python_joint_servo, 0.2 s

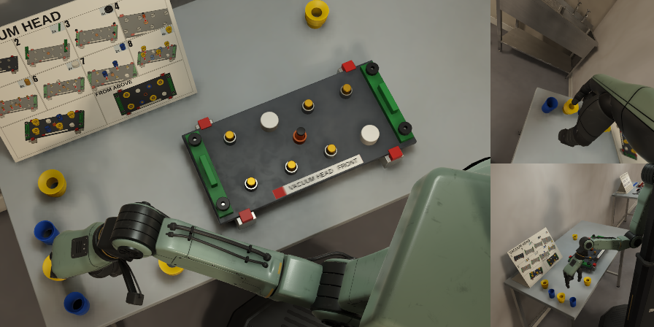R joints -99 6 99 11 -70 -18, -54 512 972, 1 -1 -100, -44 90 -1, 43, tips 20 13 149, 20 99 150, 8 52 89, -13 48 79. Torso joints 837. Base. Camera -149 164 2245, 30 13 -94, 41 -91 1
arm.servo_j([-1.725, 0.101, 1.733, 0.186, -1.228, -0.317])
arm.gripper.move(0.043)
arm.move_thumb(0.020, 0.013, 0.149)
arm.move_index(0.020, 0.099, 0.150)
arm.move_middle(0.008, 0.052, 0.089)
arm.move_ring(-0.013, 0.048, 0.079)
torso.move(0.837)
base.move(0.000, 0.000, 0.000)

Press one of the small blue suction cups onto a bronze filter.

arm.servo_j([-1.794, 0.150, 1.601, 0.186, -1.133, -0.301])
arm.move_ring(-0.013, 0.049, 0.079)
